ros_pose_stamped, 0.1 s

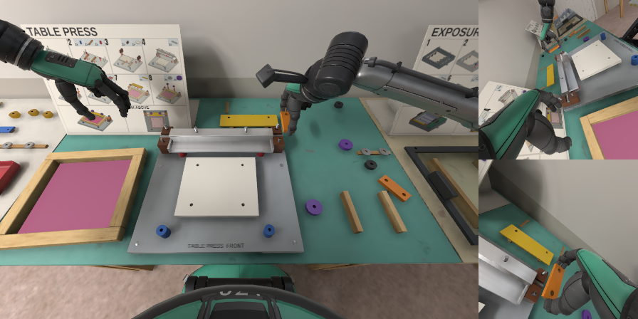R 501 -131 116, 0 -1 -100, 100 -2 0, 70, tips 15 6 124, 24 90 125, 7 90 125, -10 43 56, -22 42 51. L 481 323 156, -1 0 -100, -26 97 1, 59, tips 15 -10 125, 24 -84 126, 6 -84 125, -10 -40 66, -21 -39 60. Base. Head 0 46. Camera 144 0 440, 57 0 -82, 0 -100 0
right_pose: {position: {x: 0.5010, y: -0.1306, z: 0.1159}, orientation: {x: 0.713, y: 0.701, z: -0.003, w: 0.002}}
right_gripper: {position: 0.0697}
right_thumb: {thumb_x: 0.0153, thumb_y: 0.0055, thumb_z: 0.1244}
right_index: {index_x: 0.0239, index_y: 0.0902, index_z: 0.1252}
right_middle: {middle_x: 0.0066, middle_y: 0.0902, middle_z: 0.1254}
right_ring: {ring_x: -0.0105, ring_y: 0.0434, ring_z: 0.0557}
right_little: {little_x: -0.0218, little_y: 0.0417, little_z: 0.0508}
left_pose: {position: {x: 0.4813, y: 0.3230, z: 0.1557}, orientation: {x: 0.132, y: -0.991, z: -0.003, w: 0.004}}
left_gripper: {position: 0.0590}
left_thumb: {thumb_x: 0.0151, thumb_y: -0.0098, thumb_z: 0.1246}
left_index: {index_x: 0.0237, index_y: -0.0836, index_z: 0.1256}
left_middle: {middle_x: 0.0064, middle_y: -0.0840, middle_z: 0.1253}
left_ring: {ring_x: -0.0100, ring_y: -0.0402, ring_z: 0.0661}
left_little: {little_x: -0.0211, little_y: -0.0386, little_z: 0.0599}
base: {forward: 0.0000, left: 0.0000, turn_left: 0.000}
head: {pan: 0.001, tilt: 0.808}

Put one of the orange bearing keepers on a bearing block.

right_pose: {position: {x: 0.4943, y: -0.1132, z: 0.1052}, orientation: {x: 0.705, y: 0.709, z: -0.001, w: -0.001}}
right_gripper: {position: 0.0547}
right_thumb: {thumb_x: 0.0158, thumb_y: 0.0173, thumb_z: 0.1243}
right_index: {index_x: 0.0234, index_y: 0.0843, index_z: 0.1255}
right_middle: {middle_x: 0.0063, middle_y: 0.0844, middle_z: 0.1249}
right_ring: {ring_x: -0.0107, ring_y: 0.0437, ring_z: 0.0554}
right_little: {little_x: -0.0213, little_y: 0.0414, little_z: 0.0511}
left_pose: {position: {x: 0.4812, y: 0.3228, z: 0.1558}, orientation: {x: 0.132, y: -0.991, z: -0.003, w: 0.004}}
left_gripper: {position: 0.0591}
left_thumb: {thumb_x: 0.0150, thumb_y: -0.0103, thumb_z: 0.1245}
left_index: {index_x: 0.0237, index_y: -0.0840, index_z: 0.1255}
left_middle: {middle_x: 0.0065, middle_y: -0.0841, middle_z: 0.1253}
left_ring: {ring_x: -0.0101, ring_y: -0.0402, ring_z: 0.0660}
left_little: {little_x: -0.0209, little_y: -0.0386, little_z: 0.0600}
base: {forward: -0.0001, left: 0.0000, turn_left: 0.000}
